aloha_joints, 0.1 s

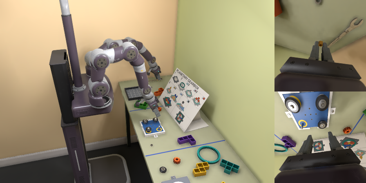R joints -7 8 63 95 -4 -8 4, 420 -142 108, 36 5 -93, -12 99 1, 53. L joints 22 66 18 54 1 19 -1, 615 413 54, 36 14 -92, -37 93 0, 14. Torso joints 774. Base. Camera 27 -1323 1040, 19 83 -52, 97 -23 -2
[0.385, 1.151, 0.322, 0.945, 0.014, 0.329, -0.024, 0.15, -0.121, 0.142, 1.102, 1.665, -0.063, -0.138, 0.061, 0.56, 0.774, 0.000, 0.000, 0.000]

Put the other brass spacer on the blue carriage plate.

[0.378, 1.039, 0.332, 1.018, 0.004, 0.361, -0.008, 0.12, -0.012, 0.084, 1.092, 1.720, -0.060, -0.116, 0.063, 0.56, 0.774, 0.000, 0.000, 0.000]
